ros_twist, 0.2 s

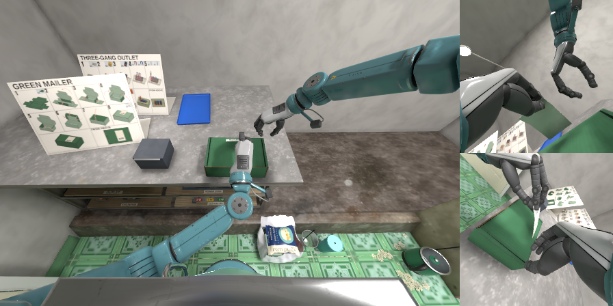R 572 -142 986, 17 1 -99, 9 100 3, 27, tips 15 25 124, 21 65 125, 4 67 125. L 501 -48 1016, 93 -2 -37, -37 1 -93, 0, tips 15 -40 124, 20 -51 126, 5 -51 125. Base. Head 0 50. Camera 133 0 1394, 64 0 -77, 0 -100 0

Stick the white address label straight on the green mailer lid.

right_twist: {linear: {x: 0.017, y: -0.005, z: -0.002}, angular: {x: -0.17, y: -0.01, z: 0.23}}
right_gripper: {position: 0.027}
right_thumb: {thumb_x: 0.000, thumb_y: 0.011, thumb_z: -0.001}
right_index: {index_x: -0.001, index_y: 0.008, index_z: -0.001}
right_middle: {middle_x: 0.000, middle_y: 0.007, middle_z: -0.001}
left_twist: {linear: {x: 0.002, y: 0.001, z: 0.000}, angular: {x: 0.00, y: 0.00, z: 0.00}}
left_gripper: {position: 0.000}
left_thumb: {thumb_x: 0.000, thumb_y: 0.000, thumb_z: 0.000}
left_index: {index_x: 0.000, index_y: 0.000, index_z: 0.000}
left_middle: {middle_x: 0.000, middle_y: 0.000, middle_z: 0.000}
cmd_vel: {linear: {x: 0.000, y: 0.000}, angular: {z: 0.00}}
head: {pan: 0.00, tilt: 0.00}
